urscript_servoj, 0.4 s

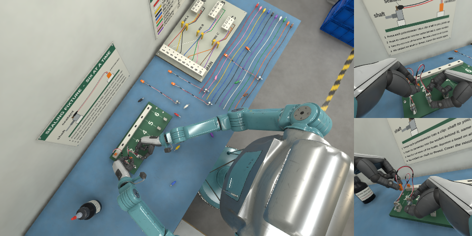R joints 36 -1 -50 66 20 -19 74, 544 144 52, 7 87 -48, 100 -8 0, 8, tips 16 30 124, 15 62 125, 6 45 63. L joints 34 30 -23 93 47 -61 31, 570 178 104, 1 -50 -87, -100 1 -2, 0, tips 15 -36 124, 16 -54 126, 7 -45 62. Torso joints 331. Base. Camera 369 89 1139, 10 -17 -98, -87 -49 0
servoj([0.6251, -0.0189, -0.8772, 1.1438, 0.3519, -0.3383, 1.2846]) # right
rq_move(233) # right
set_thumb([0.016, 0.030, 0.124]) # right
set_index([0.015, 0.062, 0.125]) # right
set_middle([0.006, 0.045, 0.063]) # right
servoj([0.5866, 0.5154, -0.4075, 1.6247, 0.8130, -1.0570, 0.5377]) # left
rq_move(255) # left
set_thumb([0.015, -0.036, 0.124]) # left
set_index([0.016, -0.054, 0.126]) # left
set_middle([0.007, -0.045, 0.062]) # left
set_torso([0.331])
set_base([0.000, 0.000, 0.0000])

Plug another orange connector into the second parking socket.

servoj([0.6344, -0.0168, -0.8949, 1.1200, 0.3428, -0.3183, 1.3089]) # right
rq_move(255) # right
set_thumb([0.016, 0.036, 0.122]) # right
set_index([0.016, 0.056, 0.123]) # right
set_middle([0.006, 0.045, 0.064]) # right
servoj([0.5609, 0.5243, -0.4051, 1.6547, 0.8090, -1.0565, 0.5471]) # left
set_thumb([0.017, -0.052, 0.119]) # left
set_index([0.019, -0.037, 0.120]) # left
set_base([0.000, 0.000, 0.0001])
